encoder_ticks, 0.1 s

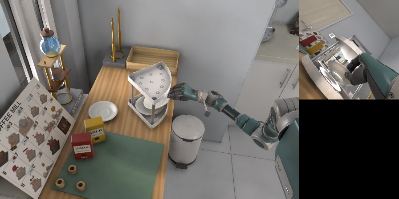R joints -15 23 50 83 -49 52 67, 420 -546 99, 91 -11 -41, 42 22 88, 0, tips 17 40 122, 21 52 125, 6 50 124, -12 49 122, -27 50 109. Torso joints 755. Base. Camera 527 436 993, 0 -73 -69, -100 -5 5
1875,2313,2615,2992,1492,2635,2808,0,17,40,122,21,52,125,6,50,124,-12,49,122,-27,50,109,755,0,0,2048

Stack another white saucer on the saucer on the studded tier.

1918,2329,2586,2953,1485,2623,2792,0,14,68,109,18,25,108,5,41,118,-11,45,119,-27,50,109,755,0,0,2048
